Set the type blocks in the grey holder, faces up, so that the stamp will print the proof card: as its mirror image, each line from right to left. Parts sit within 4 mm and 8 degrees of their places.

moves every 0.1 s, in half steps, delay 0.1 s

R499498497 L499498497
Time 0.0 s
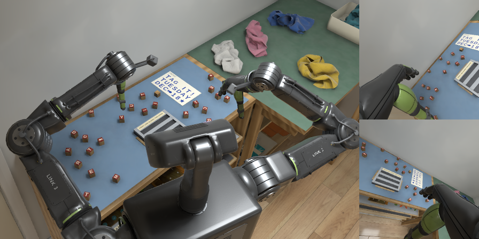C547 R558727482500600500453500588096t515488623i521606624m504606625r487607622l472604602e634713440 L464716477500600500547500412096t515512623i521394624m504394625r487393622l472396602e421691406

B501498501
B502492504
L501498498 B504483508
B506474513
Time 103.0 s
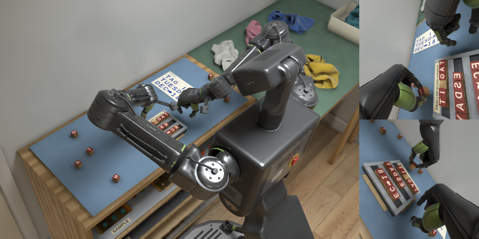C547 R527781524498599512406494534017t515525625i515569626m506543574r490540566l479539559e608707555 L483779519476597503492501400007t515469624i516440626m507455563r490458556l478458551e465692434

R543480548511458500500e606488494 L502498463500428500500e504510513
R552472556513450501500e630502484 L502496455500414500500e513504527
R553470557514450503500e626510474 L502496455501412501500e519502535
R542476549513458504500 L500502460501426501500e519504535
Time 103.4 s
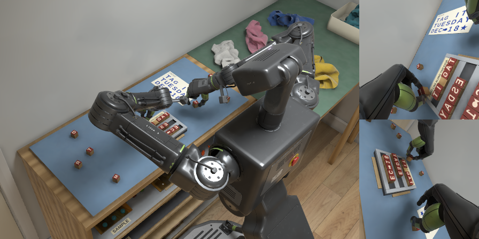C547 R537776536491598520400491500017t515525625i515569626m506543574r490540566l479539559e633707551 L484778510478597490549502413007t515469624i516440626m507455563r490458556l478458551e467694438

R526484534509470503500 L498510473500448500500
R512488517504482501500 L497512483499470499500
hold
L500500494499498501500
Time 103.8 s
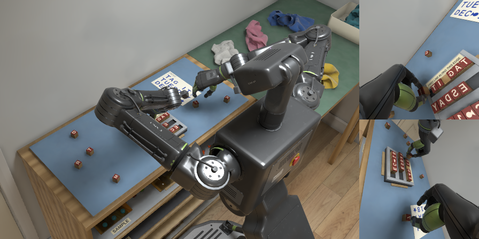C547 R540774541486597521402489485017t515525625i515569626m506543574r490540566l479539559e641706548 L484781506482597485570502429007t515469624i516440626m507455563r490458556l478458551e468696442

hold
R501498499
hold
L499502499500500497500
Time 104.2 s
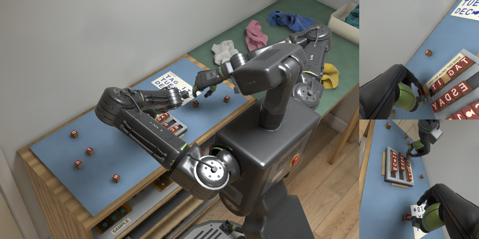C547 R540774541487597521402490485017t515525625i515569626m506543574r490540566l479539559e641706548 L484781505481597484570502429007t515469624i516440626m507455563r490458556l478458551e469696442

L500510500497500494500
L501516501497500494500
L504512504
L506510503
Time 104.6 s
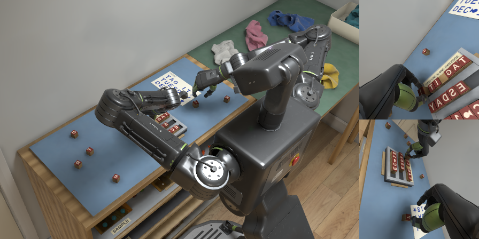C547 R540774541487597521402490485017t515525625i515569626m506543574r490540566l479539559e641706548 L484784506485597483570498429007t515469624i516440626m507455563r490458556l478458551e469698443

L504514501
L501516499
L499514496
L499510496
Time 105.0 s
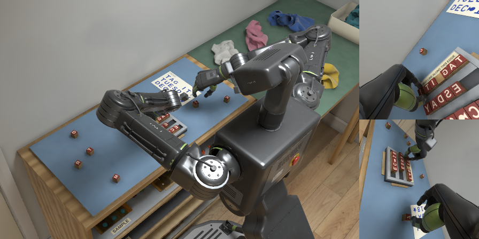C547 R540774541487597521402490485017t515525625i515569626m506543574r490540566l479539559e641706548 L485787507485597483570499429007t515469624i515440626m507455563r490458556l478458551e469700444

hold
L500500497
hold
hold
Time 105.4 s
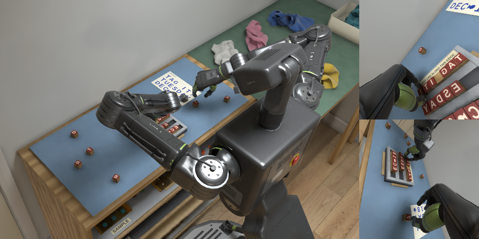C547 R540774541487597521402490485017t515525625i515569626m506543574r490540566l479539559e641706548 L484788507485597483570499429007t515469624i515440626m507455563r490458556l478458551e469701444

hold
hold
L499500496
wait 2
Lt502488497i502512497r500499500
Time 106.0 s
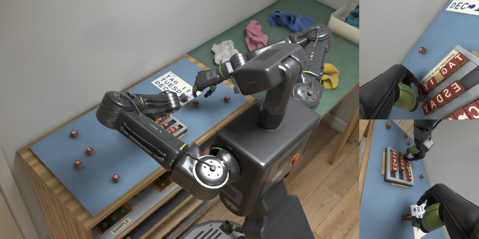C547 R540774541487597521402490485017t515525625i515569626m506543574r490540566l479539559e641706549 L484788507485597483570499429007t515469624i515440626m507455563r490458556l478458551e469701444

R497498497 L500498497499500501500t501496499i501505499
R484500496 Lt500501500i500499500r500501500
R467504496 L500494497501500499500t500503500i500497500r500501500
R436510497 L500484497t500505500i500496499e501486496
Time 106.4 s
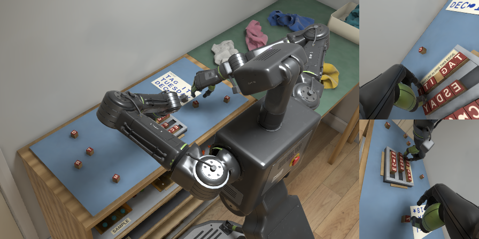C547 R537775541487597521402490485017t515525625i515569626m506543574r490540566l479539559e637705550 L484788506484597483570498429010t515471624i515438626m507455563r490458556l478458551e469701444

R407514496 L496474496t500507500i500492499m500499503r500502502l500500502
R391518494 L483472489501498499500t500503500i499494499m500501506r500501506l500501503
R384518496 L463472478504494496500i499496500m500503506l501503504
R381520493 L427482460508490494500m500502507r500500504l501502505
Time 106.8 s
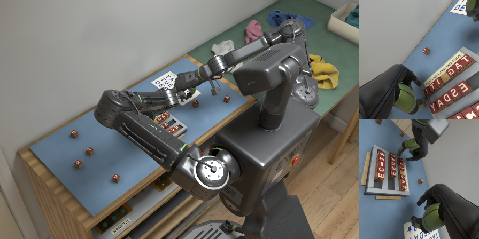C547 R514779541487597521402490485017t515525625i515569626m506543574r490540566l479539559e611706554 L480782504487598484571498430017t515476624i515431625m507456568r490460561l478460554e466697439

R381518493 L395492442511486491500m500501504r500500502l500500503e451498399
R381508496 L376498432513484490500i500501500m500501503r500500502l500500503e449518378
R383498497 L372498431515484490500m500500502r500500502e456534368
R390498496 L376510432515484490500r500500502e472536380
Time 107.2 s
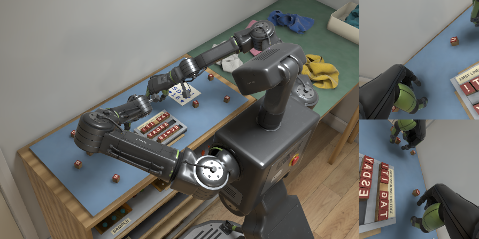C547 R484782540487597521402491485017t515525625i515569626m506543574r490540566l479539559e585707550 L451782489496600494580499440016t515475624i515431625m507458573r490460564l478461558e456700413

R400500497 L387520438514486494500r500500502l501500501e485540404
R428516499 L419522454510490496500m499499501r500500502l501500501e491544429
R459530502 L453516474506492497500
R484526504 L480506489
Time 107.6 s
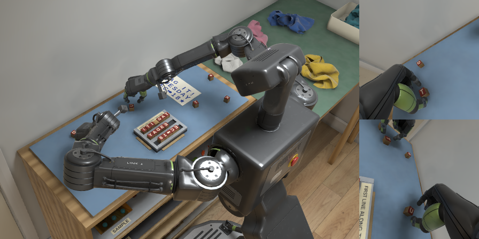C547 R470786539487597521402490485017t515525625i515569626m506543574r490540566l479539559e569710543 L436786481500600500584500445016t515475624i515431625m506457573r490460566l479461559e453708396

R499510504 L497500497
Lm500500501
R504496499501500501500
hold
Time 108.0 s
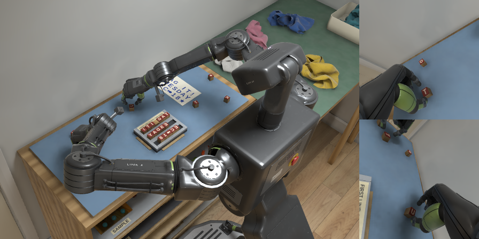C547 R470787540487597521402490485017t515525625i515569626m506543574r490540566l479539559e569712543 L435787481500600500584500446016t515475624i515431625m506457574r490460566l479461559e453708396

hold
hold
hold
R504498501 L506496503
R506498503 L507496504
